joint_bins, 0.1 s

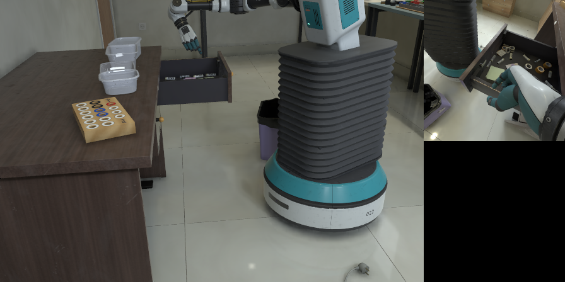R joints 24 80 71 112 -111 -72, 329 -574 705, -44 5 -89, 34 93 -12, 12, tips 15 28 124, 15 66 125, 7 44 74, -10 40 66, -21 39 60. Torso joints 108. Base. Camera 1290 1174 1141, -45 -78 -42, -86 51 -3

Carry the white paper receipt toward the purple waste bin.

130 121 140 131 130 122 32 128 128 128 128 128 128 128 128 128 128 128 128 128 128 128 128 128 128 128
